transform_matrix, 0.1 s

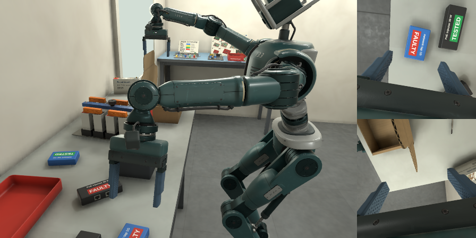R 591 -222 262, 0 0 -100, 100 0 0, 110. L 437 691 107, 3 31 -95, 99 -12 0, 86. Base. Camera 295 1107 460, 12 -92 -38, -99 -14 2
right matrix: 0.000 1.000 0.000 0.591 1.000 0.000 -0.002 -0.222 -0.002 0.000 -1.000 0.262; gripper: 0.110
left matrix: 0.114 0.993 0.034 0.437 0.944 -0.119 0.308 0.691 0.310 -0.003 -0.951 0.107; gripper: 0.086
base: 0.000 0.000 0.000

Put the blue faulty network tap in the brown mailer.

left matrix: 0.106 0.994 0.032 0.438 0.945 -0.110 0.309 0.696 0.310 -0.003 -0.951 0.098; gripper: 0.080
